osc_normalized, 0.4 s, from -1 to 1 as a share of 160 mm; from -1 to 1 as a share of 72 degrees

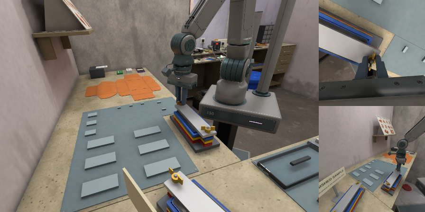R 332 -167 81, 0 0 -100, -22 -97 0, 16. Base. Camera 879 37 371, -77 -43 -47, -47 88 -4

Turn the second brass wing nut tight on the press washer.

[0.000, 0.000, 0.000, 0.000, 0.000, -0.094, 1.00, 0.000, 0.000, 0.000]
